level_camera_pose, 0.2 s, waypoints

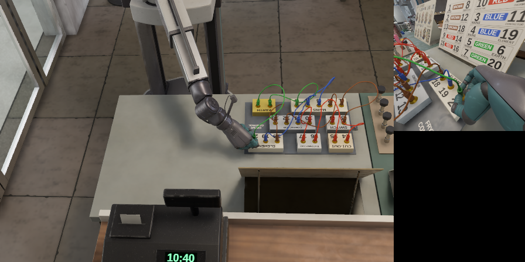R 84 1447 1172, 56 75 35, 42 11 -90, 0, tips 17 36 104, 19 61 104, 7 37 87, -8 31 79, -18 33 71. Base. Camera 1484, -7 76 64, 100 9 0
R521862543556575535542511410000t500500500i500500500m500500500r500500500l500500500 B500500500

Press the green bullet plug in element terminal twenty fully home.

Rt501508495i502491495m500499498r500499497l501499499
